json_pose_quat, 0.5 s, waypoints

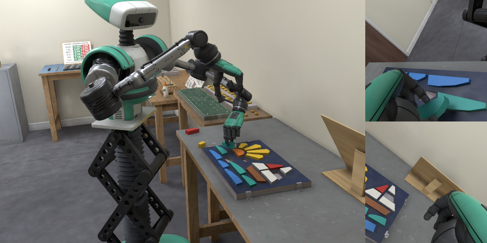R 476 -261 1219, 1 0 -100, 87 49 1, 27, tips 15 18 125, 15 76 126, 7 44 74, -10 40 66, -21 39 60. L 416 96 920, -2 -3 -100, 27 96 -4, 12, tips 15 -28 124, 15 -66 125, 7 -43 69, -10 -41 62, -21 -39 56. Base. Camera 665 -1371 1522, -28 90 -32, 96 28 -5
{"right": {"position": [0.476, -0.261, 1.219], "rotation": [0.005, 0.503, 0.864, 0.002], "gripper": 0.027, "thumb": [0.015, 0.018, 0.125], "index": [0.015, 0.076, 0.126], "middle": [0.007, 0.044, 0.074], "ring": [-0.010, 0.040, 0.066], "little": [-0.021, 0.039, 0.060]}, "left": {"position": [0.416, 0.096, 0.920], "rotation": [0.009, -0.136, -0.991, 0.018], "gripper": 0.012, "thumb": [0.015, -0.028, 0.124], "index": [0.015, -0.066, 0.125], "middle": [0.007, -0.043, 0.069], "ring": [-0.010, -0.041, 0.062], "little": [-0.021, -0.039, 0.056]}, "base": [0.000, 0.000, 0.000]}

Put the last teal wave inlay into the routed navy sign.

{"right": {"position": [0.476, -0.262, 1.219], "rotation": [0.004, 0.503, 0.865, 0.002], "little": [-0.021, 0.040, 0.060]}, "left": {"position": [0.424, 0.030, 0.908], "rotation": [0.011, -0.411, -0.911, 0.013], "gripper": 0.000, "thumb": [0.015, -0.031, 0.123], "index": [0.015, -0.062, 0.124]}}
